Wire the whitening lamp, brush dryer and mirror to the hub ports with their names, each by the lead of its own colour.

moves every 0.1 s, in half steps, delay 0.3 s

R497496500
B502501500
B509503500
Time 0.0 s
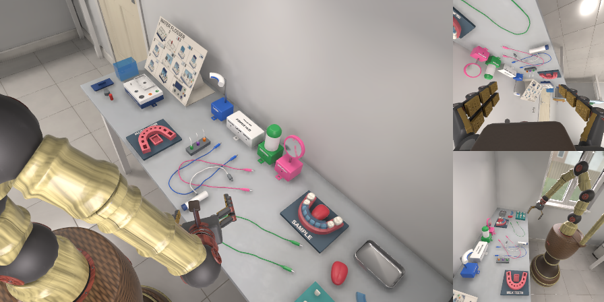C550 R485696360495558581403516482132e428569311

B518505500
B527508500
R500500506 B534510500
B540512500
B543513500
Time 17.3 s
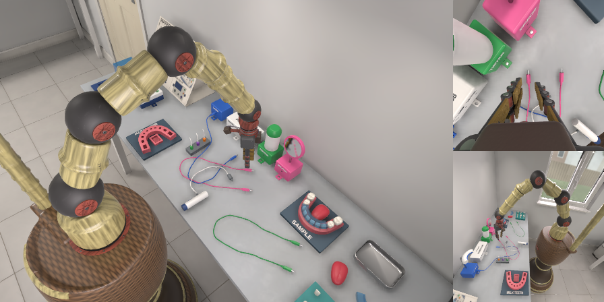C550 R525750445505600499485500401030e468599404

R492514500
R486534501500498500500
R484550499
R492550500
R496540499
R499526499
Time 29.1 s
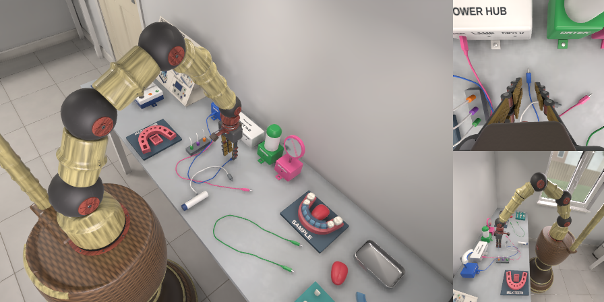C550 R508757459504600503566500425030e462602413

R500504497
hold
R499504499500500500470
hold
hold
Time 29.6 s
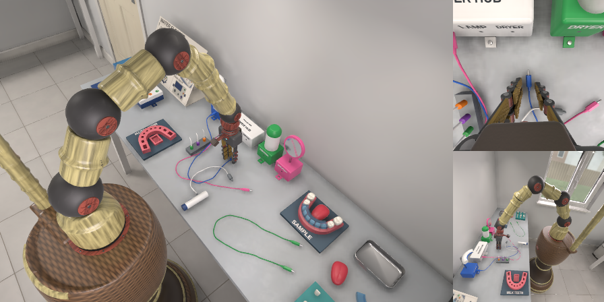C550 R508762459504600504566500425030e464606415

hold
hold
hold
hold
hold
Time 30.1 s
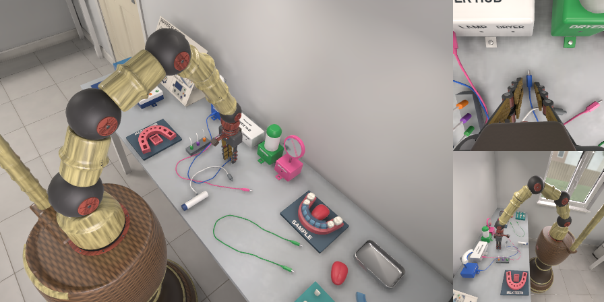C550 R508763460503600504566501425024e464606415

hold
hold
hold
hold
R499484501
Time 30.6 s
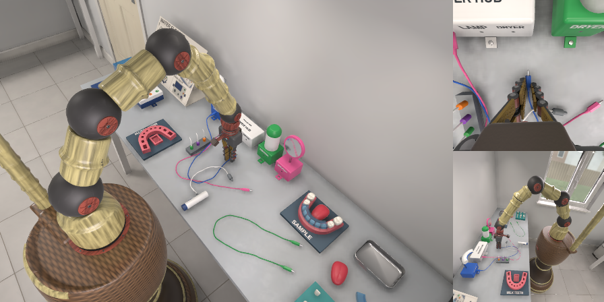C550 R508763460503600504566501425011e464606415

R493468510
R486456533
R478458550500502500500
R474470572500504500500
R475486583500504500500
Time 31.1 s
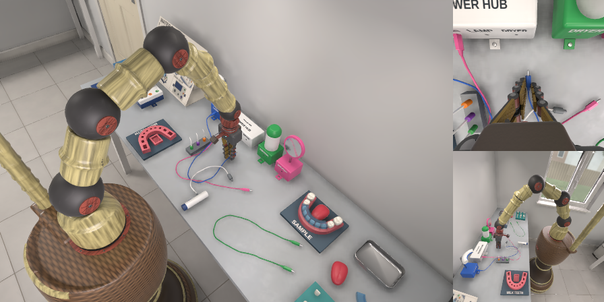C550 R507759461504600504566500425011e463604415

R489498577
R507500561501502501500
R519500539
R521498522
R516496509
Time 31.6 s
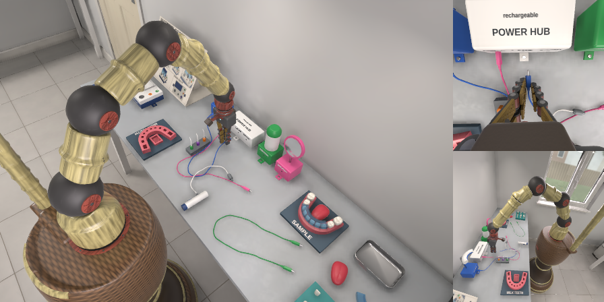C550 R503755480504600502565499424011e457605422

R506496503501500499500
hold
hold
hold
hold
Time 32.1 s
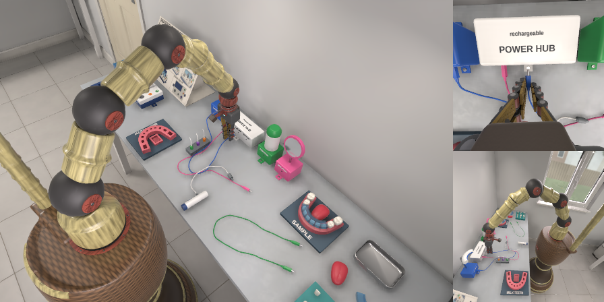C550 R506756484504600503564500423011e459609425

hold
hold
R503496497
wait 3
R504498501
R512498505
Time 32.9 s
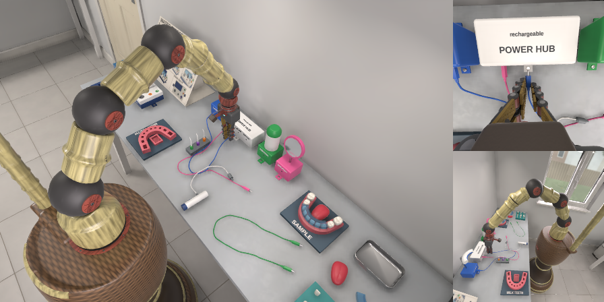C550 R506756484504600503564500423011e459609425

R514498508
R513498507
R513496509
R515494511
R523492516503500497500
R528492520504500496500
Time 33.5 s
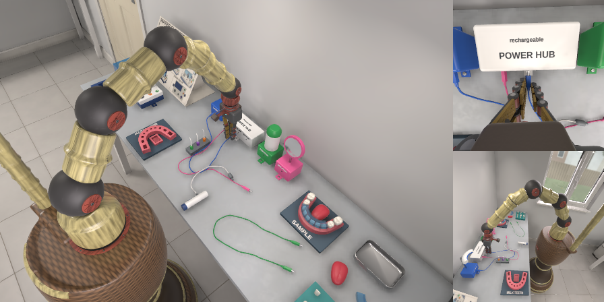C550 R509756486504600503564500423011e461611426

R529490522
R531488523505500494500
R526488519
R525486517
Re506492503
